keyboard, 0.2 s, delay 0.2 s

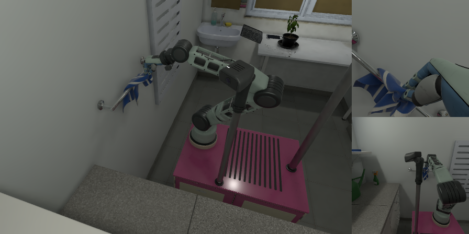R -141 523 895, -37 92 12, -88 -39 27, 0, tips 13 34 104, 18 43 106, 3 40 105, -10 39 103, -23 40 92. Camera 1701, 0 67 74, 100 0 0

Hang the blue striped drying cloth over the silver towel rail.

> d6 f33 s1 l1
